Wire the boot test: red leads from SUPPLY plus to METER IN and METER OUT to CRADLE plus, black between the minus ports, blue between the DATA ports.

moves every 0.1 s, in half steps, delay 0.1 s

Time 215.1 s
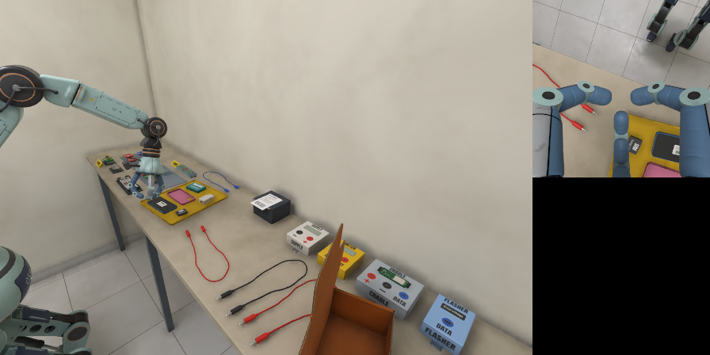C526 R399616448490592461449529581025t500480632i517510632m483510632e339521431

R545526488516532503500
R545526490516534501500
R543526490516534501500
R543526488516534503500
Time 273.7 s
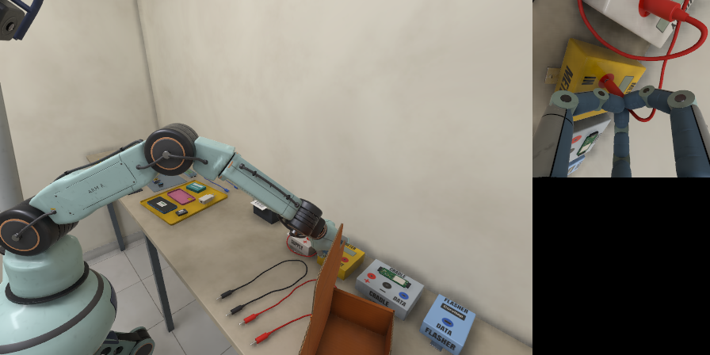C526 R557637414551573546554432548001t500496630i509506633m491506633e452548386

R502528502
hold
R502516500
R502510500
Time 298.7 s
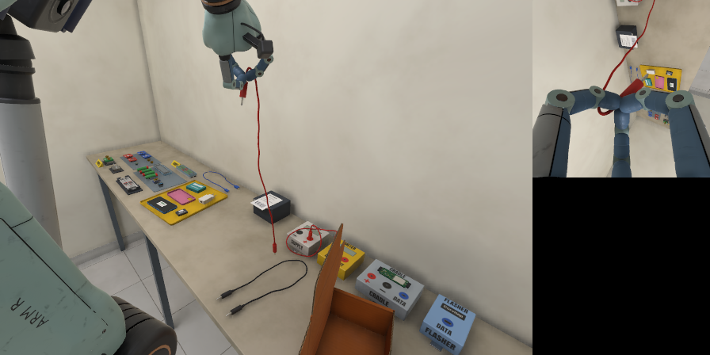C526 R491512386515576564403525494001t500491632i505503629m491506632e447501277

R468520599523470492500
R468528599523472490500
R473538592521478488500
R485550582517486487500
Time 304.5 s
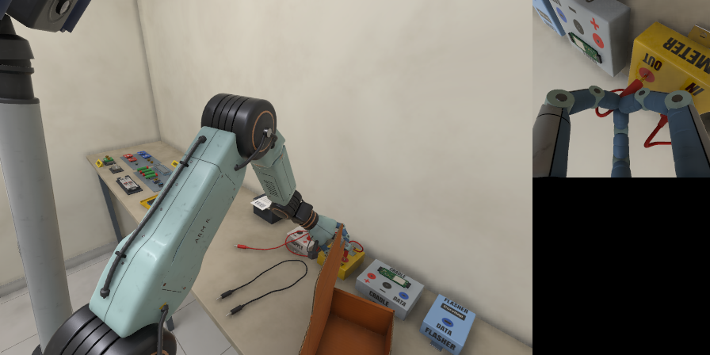C526 R566633407578562497473538589001t500490632i505503629m491505632e491529360

hold
hold
hold
R500496500
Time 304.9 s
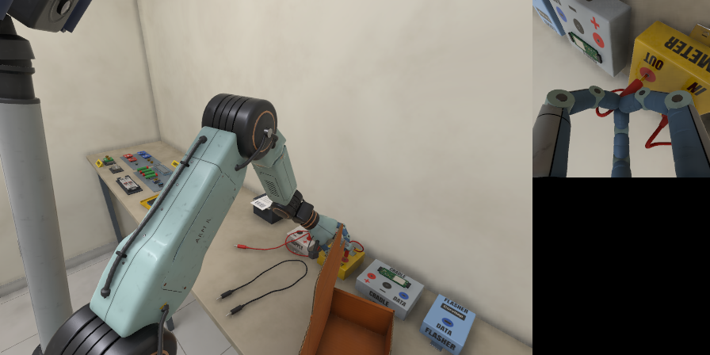C526 R566633407578562497473538589001t500490632i505503629m491505632e491529360

R500492500
R500490500
R500494502
R500500502
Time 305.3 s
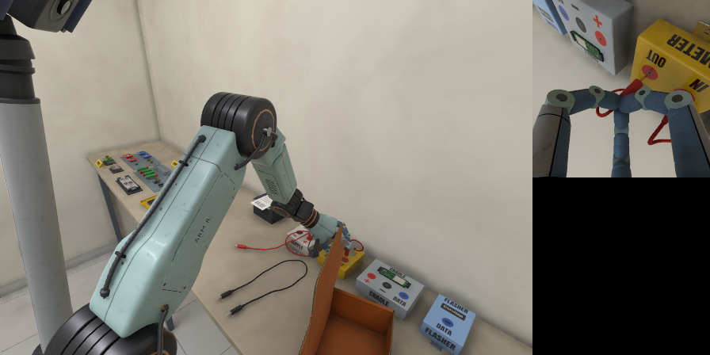C526 R567632407578562497473538589001t500490632i505503629m491505632e491528359

R500506502
R500510500
R500510500
R500506500
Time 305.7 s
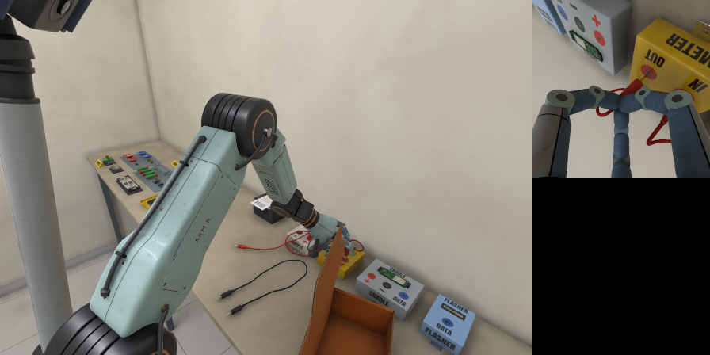C526 R567633407578562497473538589001t500490632i505503629m491505632e491529360

R500504500m508495494
R500504500
R500506500
R500506500
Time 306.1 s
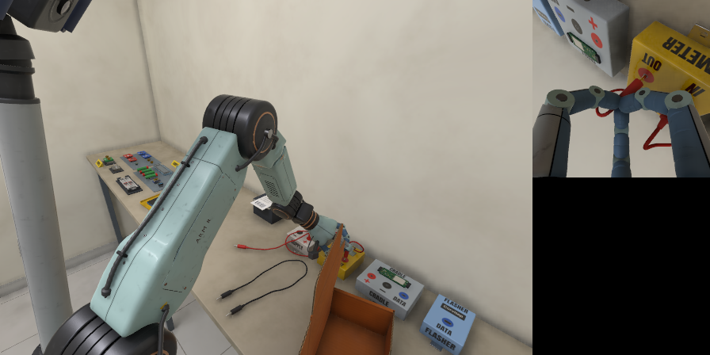C526 R566634407578562497473538589001t500490632i505503629m491505632e491529361

hold
hold
R500508498
R498514498t500508495i494496496m511493492
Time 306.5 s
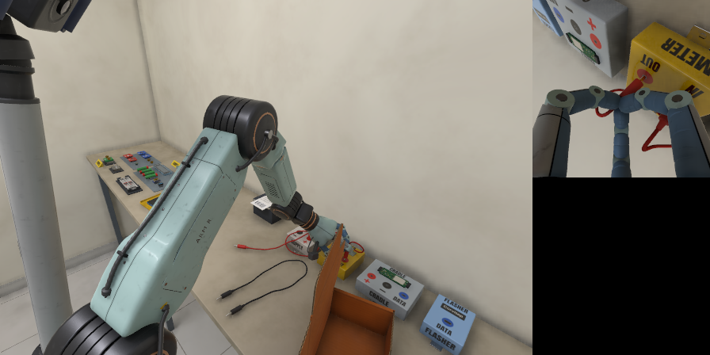C526 R566635407578562497473538589001t500490632i505503629m491505632e491530361

R498518498t500509494i493496495m511493491
R500518500m512493491
R500518500i493496495
R500522500498500502500
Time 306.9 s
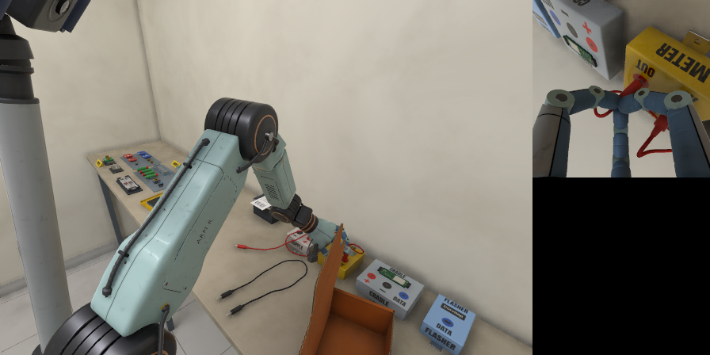C526 R566637407579562498473537589001t500490632i504503629m491505632e492531362

R502524500
R502524500
hold
hold
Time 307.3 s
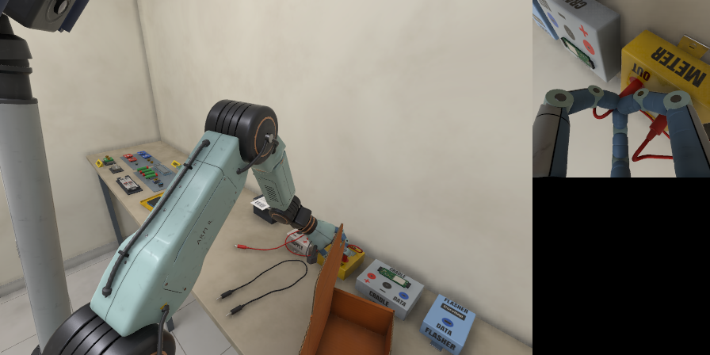C526 R566638407579562497473538589001t500489632i503502628m490504632e492532363

R504516500
R504508500
R504502500
R504498500
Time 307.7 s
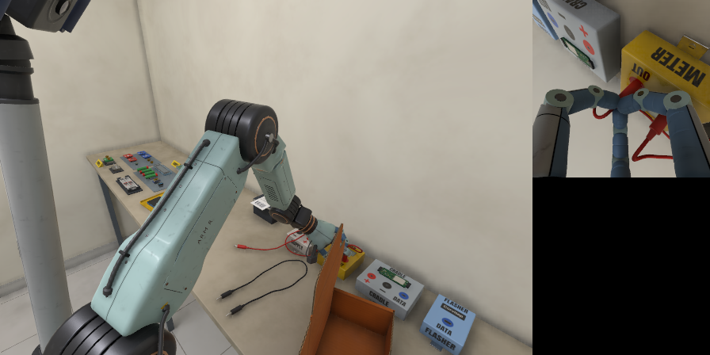C526 R566638407578562497473538588001t500490632i504502629m490504632e492531362

R504496500
R504494500
hold
Rt500509494
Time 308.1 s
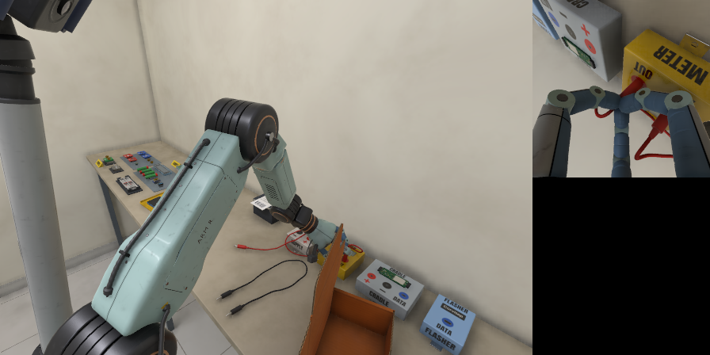C526 R566637407578563497473538588001t500491633i505503629m492506633e492531362

R502496500
hold
R500500500
hold
hold
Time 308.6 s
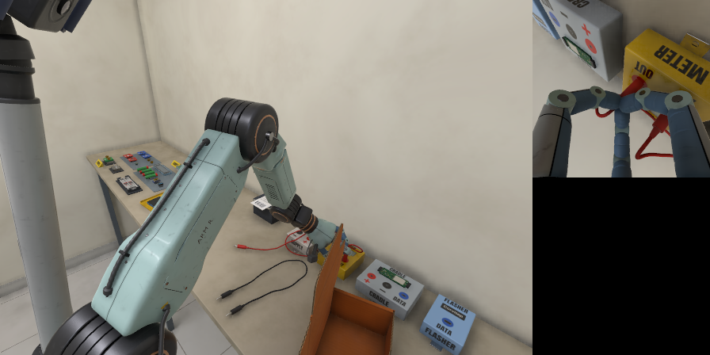C526 R566637407578562497473538589000t500491633i505503630m492506633e492531362

Rt500509493i492495494m512492490
hold
Rt500507494i495496496m509493492
Rt500500498i502500500m502498497
Rt500494499i507504502m496501499
Rt500493500i508504503m495502500
Rt500493501i508504504m494502501
Rt500497501i506503503m497502501
Ri505503503m499501500
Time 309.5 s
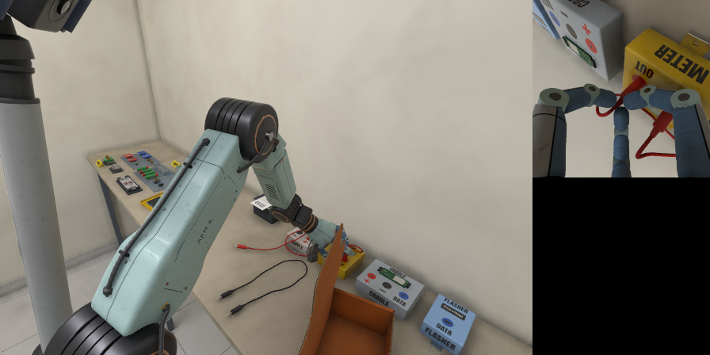C526 R566637407578562497473538589012t500485632i510506631m488507632e492531362

Rt500501500
Ri501500500
Ri499499499
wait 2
R484484497498500506500t500495500i504502500m495502500
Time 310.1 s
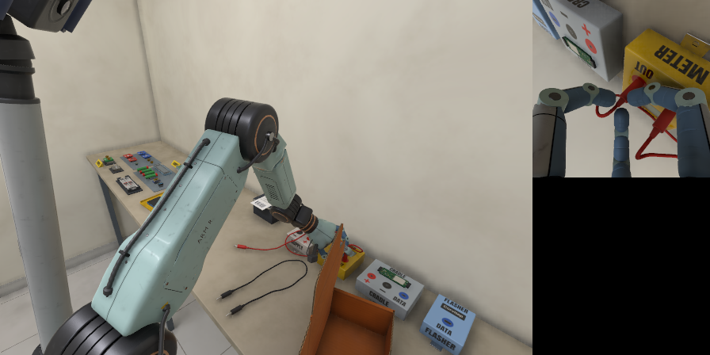C526 R566637407578562497473538589016t500485633i514508633m487508632e492531362

R463466495499500514500
R438454499500502522500m496502500
R416450507502502530500
R411454513505504534500
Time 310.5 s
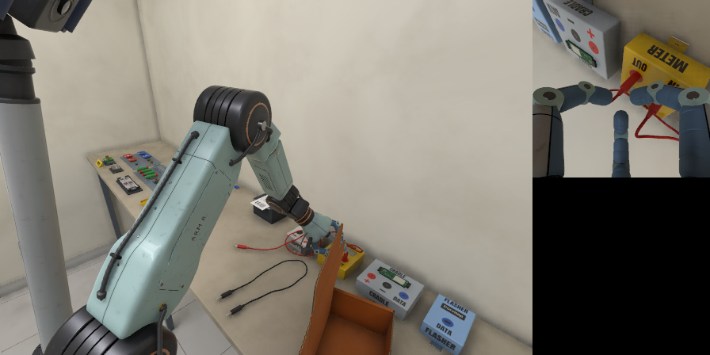C526 R558631406572570496470536589024t500480633i517510633m483510632e487524357

R415460515505506536500
R423468516507508538500
R423472520507508540500
R426478522507508538500
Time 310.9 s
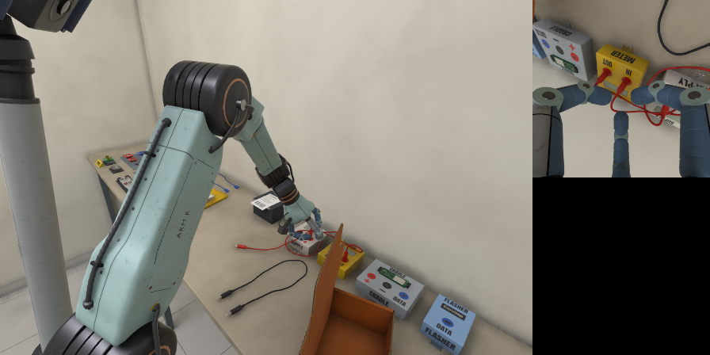C526 R539623409552586498466523591025t500480633i518510633m482510632e480515349

R426484524507506538500
R428492526507506540500
R430502528507506540500
R434516529507506540500
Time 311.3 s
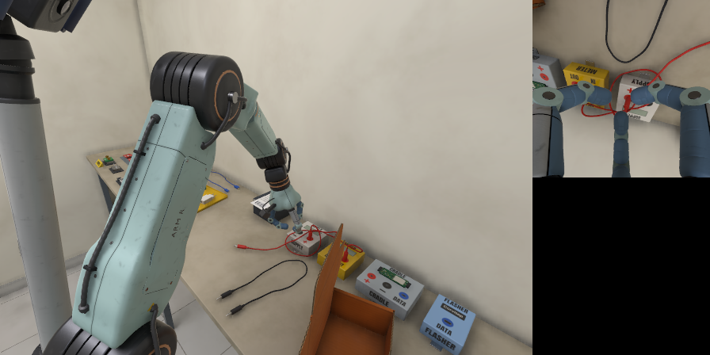C526 R522620414526596501466508594025t500480633i518510633m482510632e478513347

R438528529507506540500
R444538531505506538500
R450546528505506538500
R454548528505506538500
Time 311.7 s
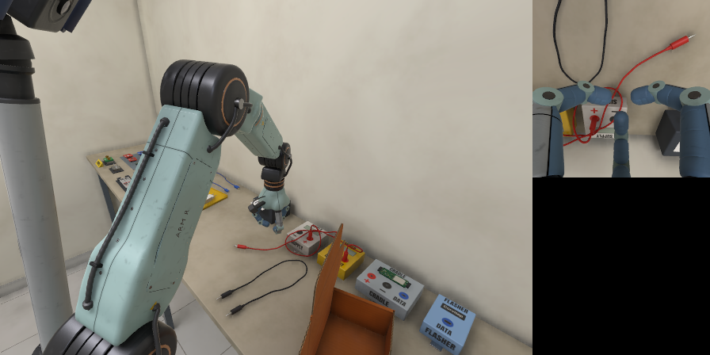C526 R508625420499600505470495595025t500480633i518510633m482510632e480516351

R458548528505506538500
R466544525505506536500
R474538520504506530500
R483526513504506522500
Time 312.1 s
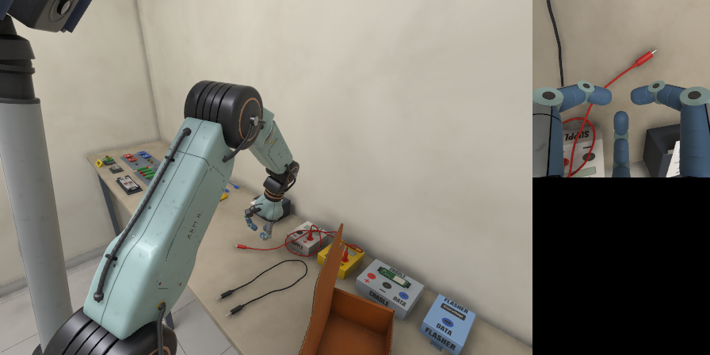C526 R498635427472596509477485596025t500480633i518510633m482510632e486524359

R489518509503504516500
R494508504
R498504500
hold
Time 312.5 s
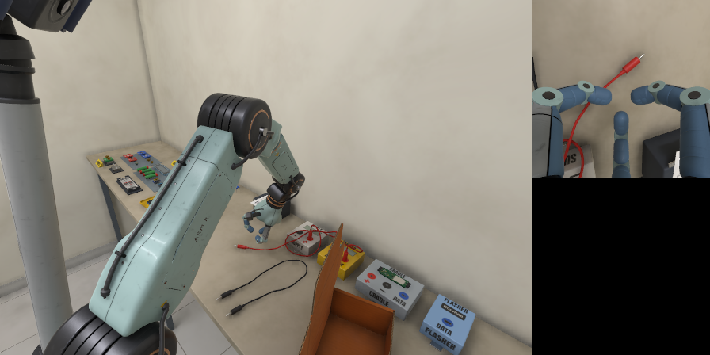C526 R495639429461591512482480596025t500480633i518510633m482510632e489529362

R500500500
R498502500
R486514499500502500500
R474528500
R466536501500502500500
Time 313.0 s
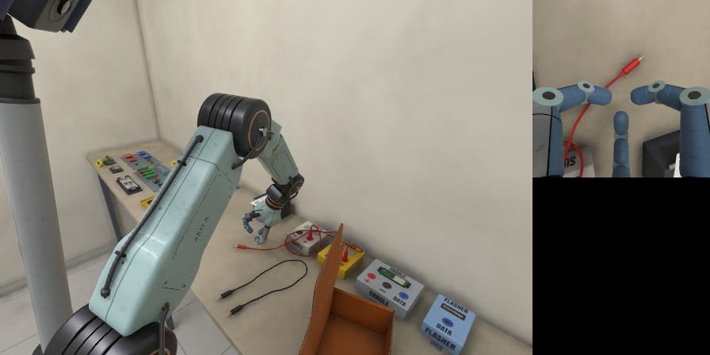C526 R494641429461591512482480596025t500480633i518510633m482510632e488529362

R462538501500504500500
R468536501
R476536500
R488530499
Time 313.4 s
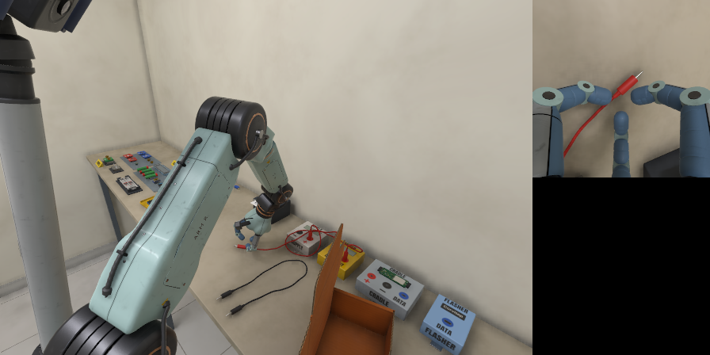C526 R486649429462591513484480597025t500480633i518510633m482510632e487531365

R498524500
R500514500
hold
hold
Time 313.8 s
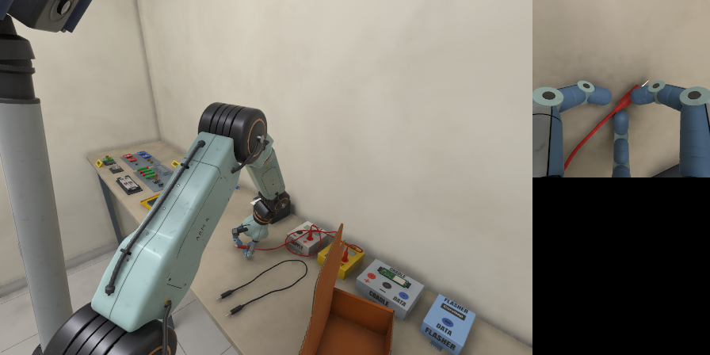C526 R485654429461591513484480597025t500480633i518510633m482510632e487534367

hold
R500502504500496500500
R501504510502488500500
R499506510502486500500
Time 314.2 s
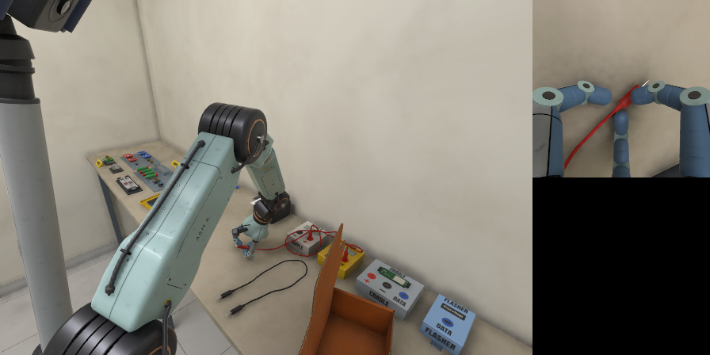C526 R485654430461591512483480596025t500480633i518510633m482510632e487534368

R499506508500490500500
R499508508
R501510508
R500500498
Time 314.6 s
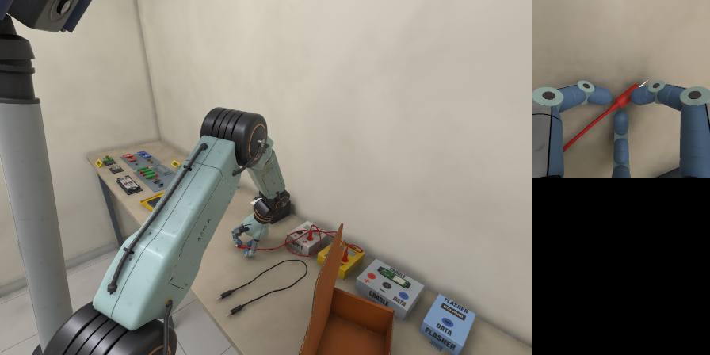C526 R485655432461591510476479595025t500480633i518510632m482510632e487537370

Ri499501501
hold
Ri499500500
hold
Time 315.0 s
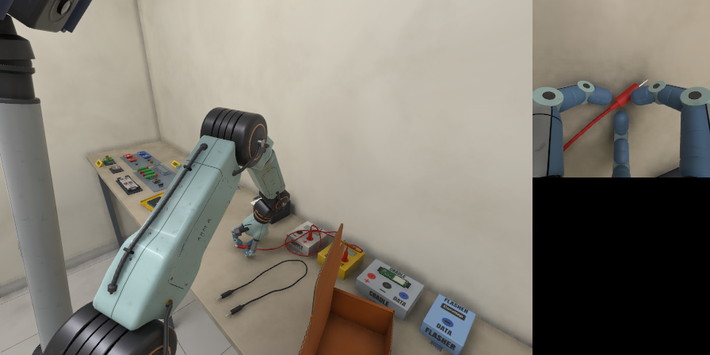C526 R485655431461591510476479595025t500480633i518511632m482510632e487536369

hold
R500502498
R500504498t500503499i497498499m503498499
R500506498t500505498i494496497m506497497
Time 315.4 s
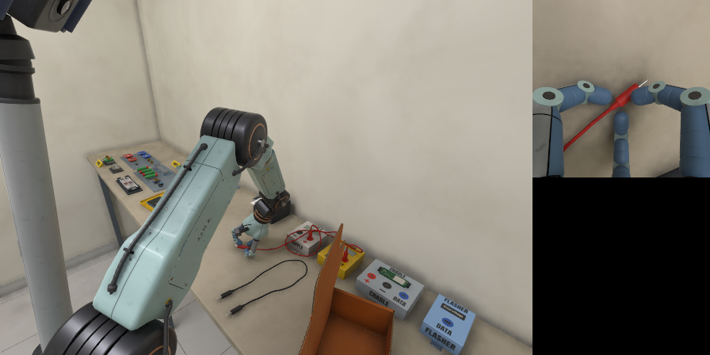C526 R485655431461591510476479595025t500480633i518510632m482510632e487536369

R500506500t500504498i495497497m505497497
R500508500t500504498i494496497m505497497
Rt500501499i497498500m502499499
R500508500t500502499i497498500m502498499
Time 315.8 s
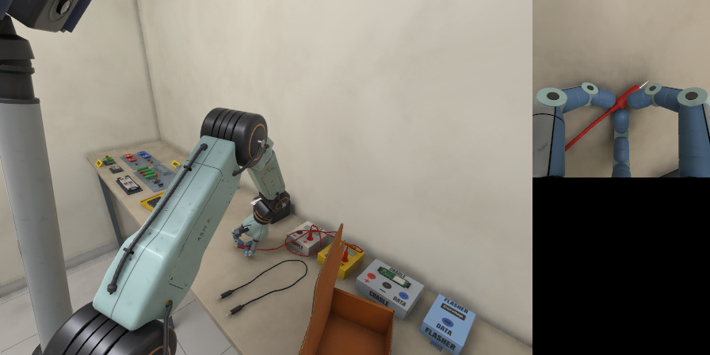C526 R484655431460591510476479595015t500484631i513508628m488507629e487537369

Rt500502499i497498501m503498499
R500508500498500500500
Rt500502500i498499502
Rt500502500i498499502m503499499
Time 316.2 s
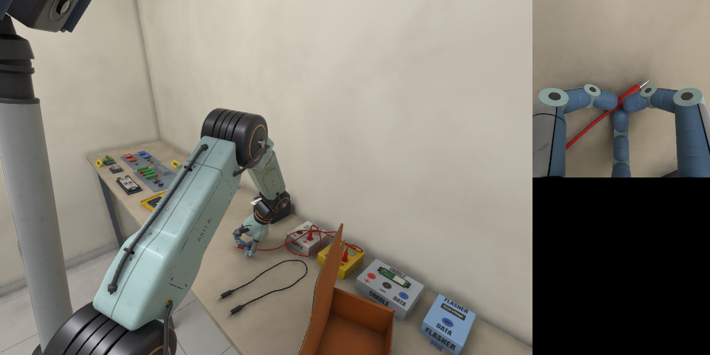C526 R485655431460591510476480595009t500487629i510505626m489506629e487537370

hold
Rt500503499i499500503m503498499
hold
Rt500503499i500500504m503497499
Rm504497498
Rt500503499
Rt500504498i501501505
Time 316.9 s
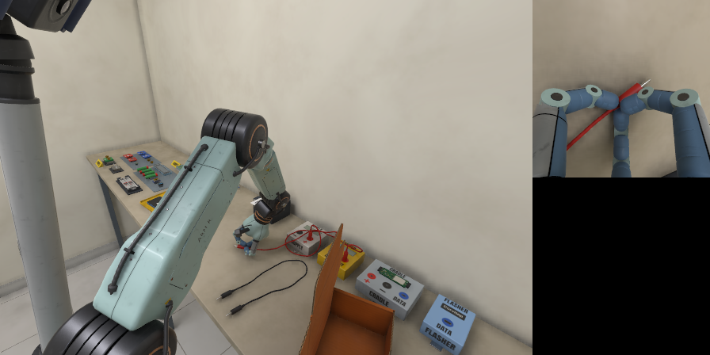C526 R485655431461591510476480595005t500488630i507504625m490505630e487537370

Rm504497497
R498504500i499500503m505497497
R498500500
R498498500t500504499i499499503
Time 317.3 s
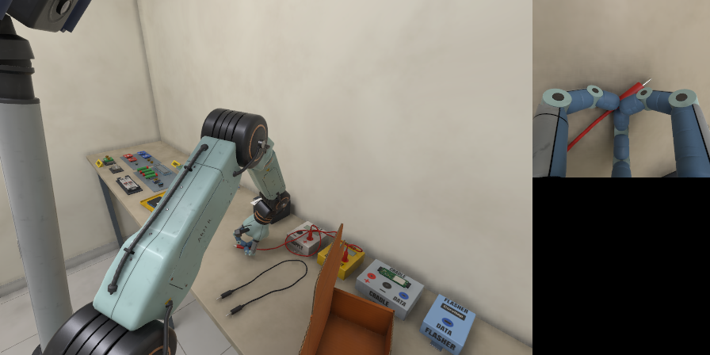C526 R485655431460591510476480595003t500489630i506503625m491506630e487537370

R498498500m505497497
R500496500t500503499i500500503m504498498
R500494500t500503498m504497497
R500492500t500504498i499500502
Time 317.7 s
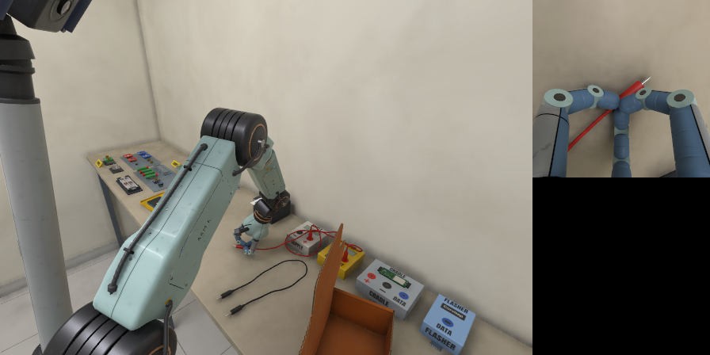C526 R485655431460591509476480595003t500489632i506503627m491506632e487536369

R500492500m505497497
R500490500
R500490500
R500488500
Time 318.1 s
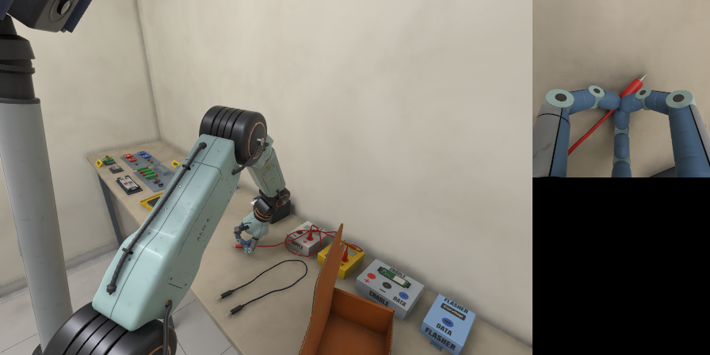C526 R485653431460591509476480595002t500490632i505503629m491506632e487535369

R500486500t500504498i498499500m505496497
R500482500
R500476500
R500472500
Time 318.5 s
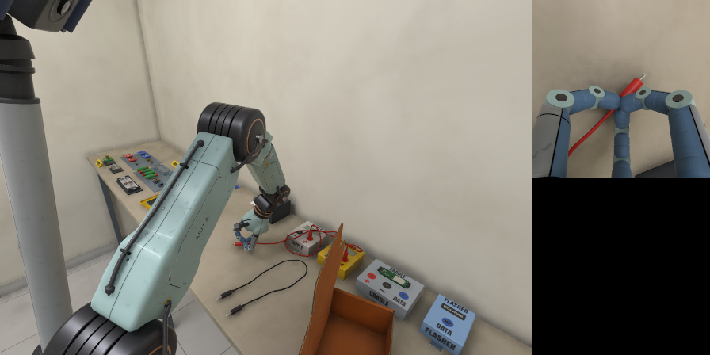C526 R485650431461591509476480595001t500490632i505503630m492506632e486533367

R500470502
R500478502
R500488500
hold
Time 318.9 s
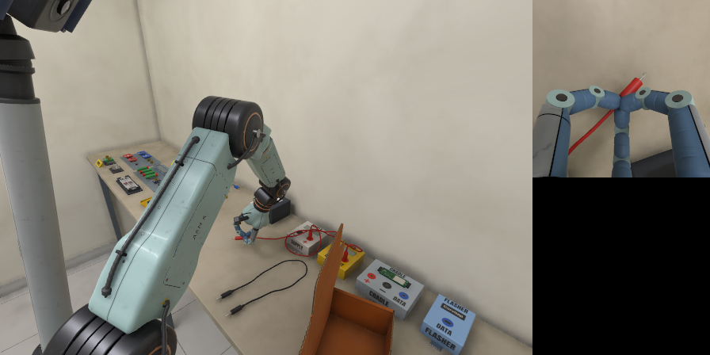C526 R485644431461591509476480595001t500490633i505503630m492506633e485530365

hold
R502494500498506504500
R504484500495514508500
R508470499491522513500
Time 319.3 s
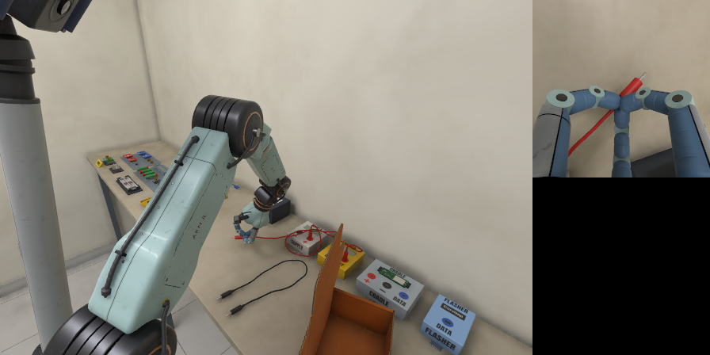C526 R485643431460591510478480596001t500490633i505503630m492506633e485530365

R510460499489528517500
R512454499490530519500
R512452501490530519500
R512450501487530517500
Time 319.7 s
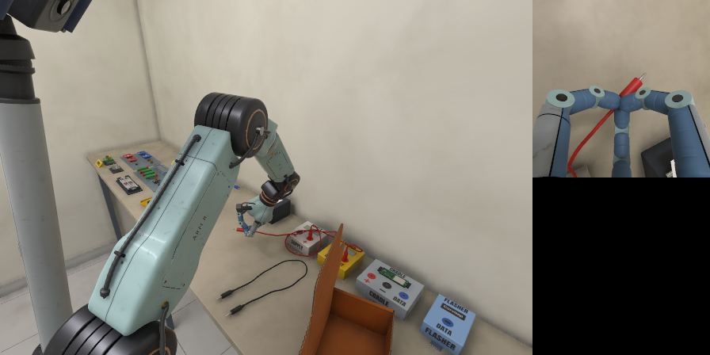C526 R486635431451587512499486599001t500490632i505503630m492506633e487528362

R514446501488530519500
R514442501490530519500
R516442499488530519500
R516442499488530519500
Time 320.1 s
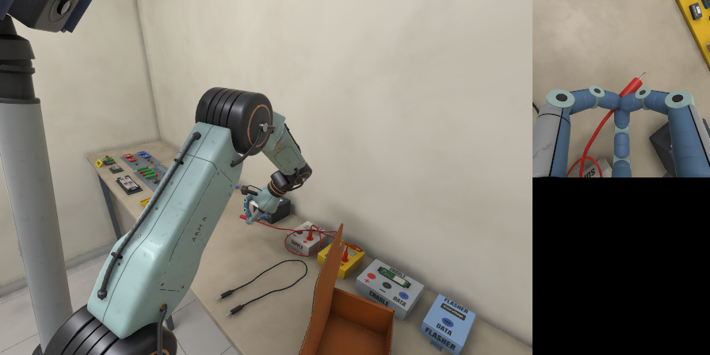C526 R489623431443581517524496597001t500490632i505503630m492506633e489525358

R516440501488530519500
R518438499488530519500
R522440498490528519500
R526442496490528521500
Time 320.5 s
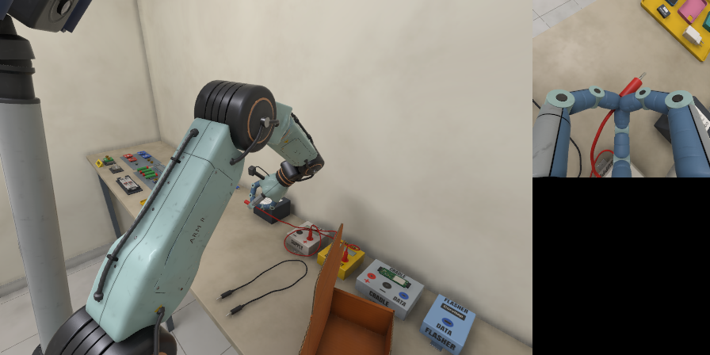C526 R492610431437574524545510589001t500490632i505503630m492506633e490522353

R528446494488528519500
R533446491488530519500
R537450489488530519500
R543456488488530519500
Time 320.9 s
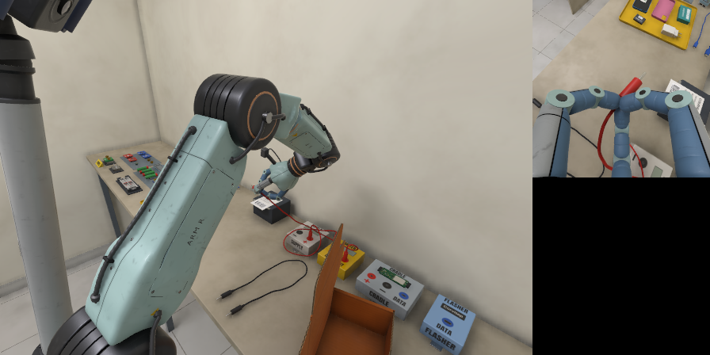C526 R498597430433567532561525575001t500490632i505503630m492506633e492520348

R547462486488528519500
R553466482488528519500
R555470479488530519500
R556476479487530517500
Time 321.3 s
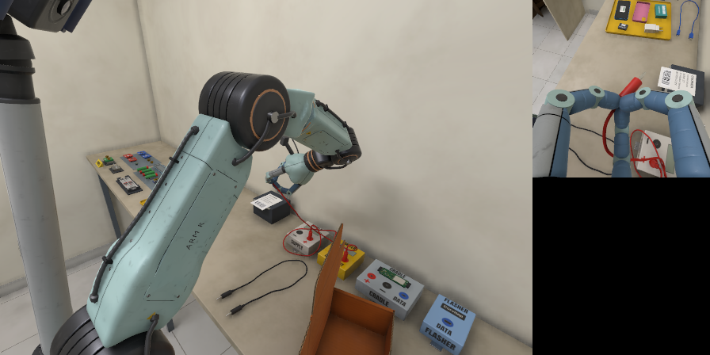C526 R508588426432561541571541557001t500490632i505503630m492506633e495519344

R558480479487530517500
R560484479488530519500
R560488477488530519500
R562488477487530517500
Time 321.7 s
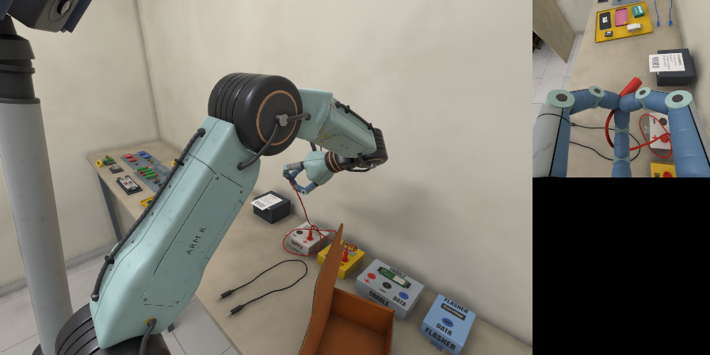C526 R521583422435556552575556535001t500490632i505503630m492506633e499519340

R562486477487530517500
R560486477488530519500
R560488475488530519500
R560488475487530517500
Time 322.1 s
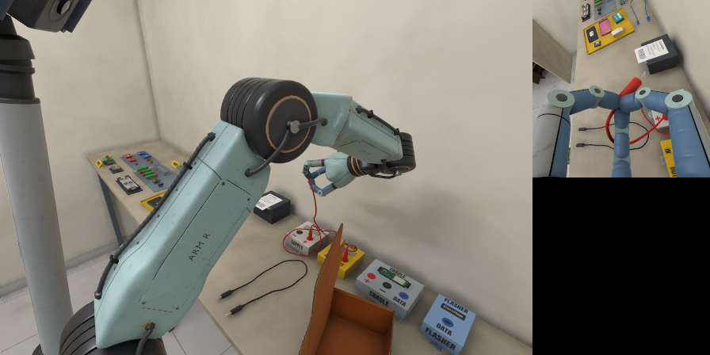C526 R535580417440552561572568512001t500490632i505503630m492506633e503520336

R560488475490530519500
R560490475490530519500
R560492473487530517500
R558496471487530517500
